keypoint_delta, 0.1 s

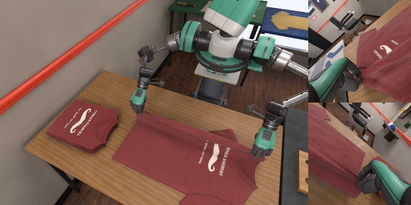R -93 841 707, 1 100 1, -45 2 -90, 1, tips 15 42 122, 16 59 126, 4 57 125, -13 52 122, -28 53 109. L 447 838 447, 2 100 2, 44 -2 90, 0, tips 14 -43 122, 16 -59 125, 4 -57 124, -13 -54 122, -28 -56 109. Base. Camera 1746, -2 74 67, 100 3 0

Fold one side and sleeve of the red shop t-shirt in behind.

R495492488497500495501500503t505529484i503478491m501491496r500499500l500500500 L493492488501500498501500498t505472485i503519492m500507497r500500499l500500500 B500500500
